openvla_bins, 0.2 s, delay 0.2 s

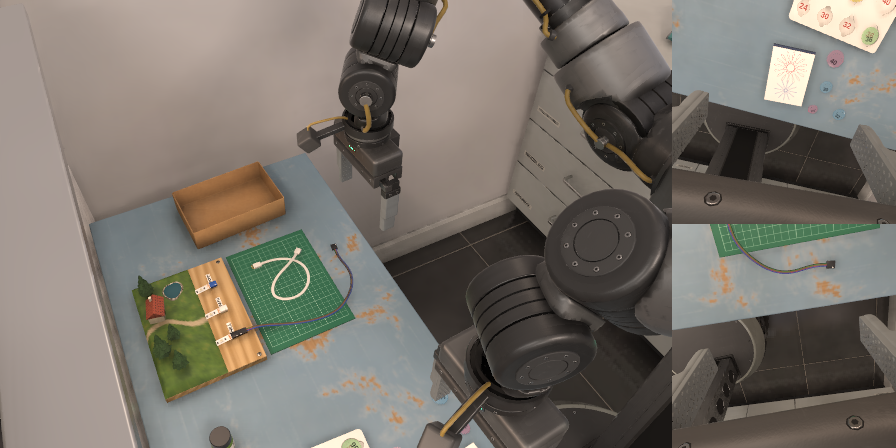R 45 -42 877, 2 67 74, -50 -64 59, 110. L 140 210 564, 2 67 74, -50 -64 59, 110. Camera 807, -1 -67 -74

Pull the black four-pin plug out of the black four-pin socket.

128 130 130 128 128 128 255 128 130 131 128 128 128 255
